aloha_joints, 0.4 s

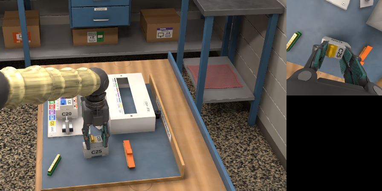R joints 136 49 30 110 -68 -63 -38, 691 -357 86, -1 -1 -100, 98 -21 -1, 44. Torso joints 604. Camera 259 -1454 1050, 40 73 -55, 89 -46 4
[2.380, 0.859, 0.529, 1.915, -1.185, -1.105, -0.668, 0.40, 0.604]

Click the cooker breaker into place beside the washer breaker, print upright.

[2.430, 0.833, 0.570, 1.935, -1.139, -1.153, -0.616, 0.31, 0.606]
